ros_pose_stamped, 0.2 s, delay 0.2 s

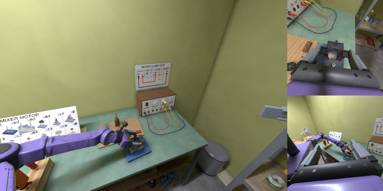R 322 -211 1364, 20 98 -7, 98 -21 1, 94. L 539 155 941, 49 -66 -57, -80 -60 0, 85. Base. Camera 139 20 1510, 85 19 -50, 22 -98 0
right_pose: {position: {x: 0.3224, y: -0.2105, z: 1.3645}, orientation: {x: -0.567, y: -0.463, z: -0.530, w: 0.428}}
right_gripper: {position: 0.0940}
left_pose: {position: {x: 0.5393, y: 0.1549, z: 0.9407}, orientation: {x: 0.792, y: -0.397, z: 0.413, w: 0.209}}
left_gripper: {position: 0.0849}
base: {forward: 0.0000, left: 0.0000, turn_left: 0.000}

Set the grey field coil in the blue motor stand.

right_pose: {position: {x: 0.3217, y: -0.2111, z: 1.3646}, orientation: {x: -0.566, y: -0.463, z: -0.531, w: 0.428}}
left_pose: {position: {x: 0.5381, y: 0.1556, z: 0.9172}, orientation: {x: 0.791, y: -0.398, z: 0.416, w: 0.207}}
left_gripper: {position: 0.0746}
